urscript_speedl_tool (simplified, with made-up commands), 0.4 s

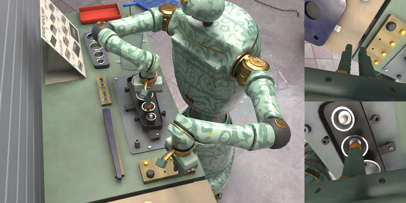R -13 984 948, 0 100 0, -100 0 -7, 0. L 89 910 572, 0 100 0, -50 0 86, 15. Base. Camera 1083, 0 72 69, 100 0 0

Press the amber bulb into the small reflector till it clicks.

right: speedl(in_tool([0.000, -0.001, 0.011, 0.00, 0.00, 0.00]), a=5)
right: rq_move(254)
left: speedl(in_tool([0.000, 0.000, 0.000, 0.00, 0.00, 0.00]), a=5)
left: rq_move(221)
set_base([0.000, 0.000, 0.000])
